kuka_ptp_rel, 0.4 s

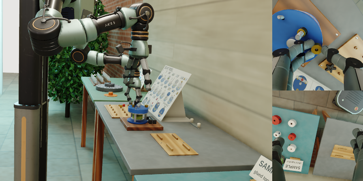R joints 0 54 125 59 -108 -91, 384 -370 349, 3 0 -100, -50 87 -1, 126, tips 0 -75 146, 12 74 147, -12 74 147. L joints -13 22 105 21 -91 -28, 348 336 127, 0 0 -100, -83 55 0, 11, tips 0 15 145, 12 -14 146, -12 -13 146. Torso joints 930. Base. Camera 407 -1477 519, -2 98 -18, 100 4 7

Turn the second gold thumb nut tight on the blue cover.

R: PTP_REL {A1 0.04, A2 -0.07, A3 -0.02, A4 -0.04, A5 -0.06, A6 -0.03}
L: PTP_REL {A1 0.02, A2 -0.08, A3 0.08, A4 -0.03, A5 -0.20, A6 32.44}
L: GRIP(16.1)
L: SET_thumb({thumb_x 0.0, thumb_y 8.6, thumb_z 2.4})
L: SET_index({index_x 0.0, index_y -9.4, index_z 2.7})
L: SET_middle({middle_x 0.0, middle_y -6.4, middle_z 2.1})
